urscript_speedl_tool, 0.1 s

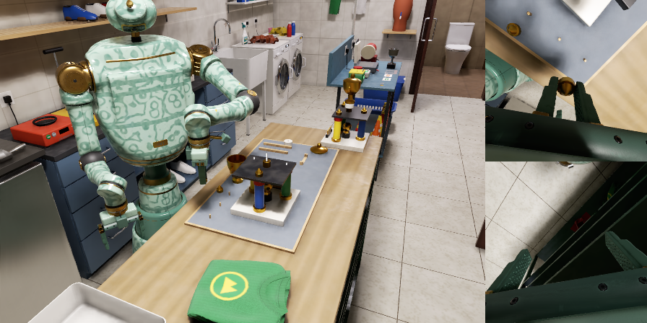R -428 775 929, 0 100 0, 86 0 51, 110. L -149 579 994, 1 100 -1, 3 -1 -100, 25. Base. Camera 1581, -1 46 89, 100 3 0

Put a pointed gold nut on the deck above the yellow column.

speedl(in_tool([0.000, 0.000, 0.000, 0.00, 0.00, 0.00]), a=5) # right
rq_move(0) # right
speedl(in_tool([0.189, -0.049, -0.119, -0.01, -0.01, -1.15]), a=5) # left
rq_move(227) # left
set_base([0.000, 0.000, 0.00])
